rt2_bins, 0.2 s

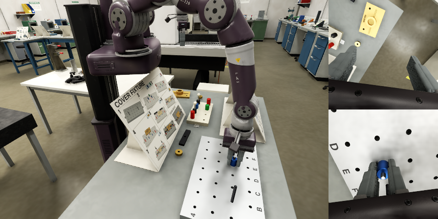R 405 -379 38, -1 0 -100, -94 34 1, 21. L 277 331 334, -1 0 -100, -1 100 0, 94. Base. Camera 174 -839 521, -2 87 -49, 100 0 -4

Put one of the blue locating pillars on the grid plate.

0 128 128 128 128 128 128 142 128 128 128 128 128 128 0 128 128 128
